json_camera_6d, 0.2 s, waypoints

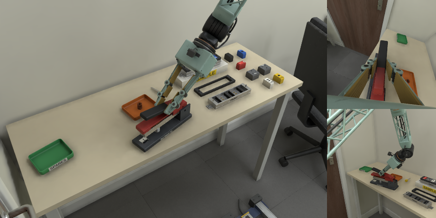R 6 -15 1092, -56 83 9, -71 -53 45, 35. Base. Camera 842, 0 -75 -66
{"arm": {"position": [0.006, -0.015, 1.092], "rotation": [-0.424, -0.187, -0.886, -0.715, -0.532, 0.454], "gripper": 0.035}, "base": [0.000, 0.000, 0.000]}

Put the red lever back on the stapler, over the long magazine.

{"arm": {"position": [0.004, -0.015, 1.096], "rotation": [-0.436, -0.201, -0.877, -0.716, -0.513, 0.474], "gripper": 0.000}, "base": [0.000, 0.000, 0.000]}
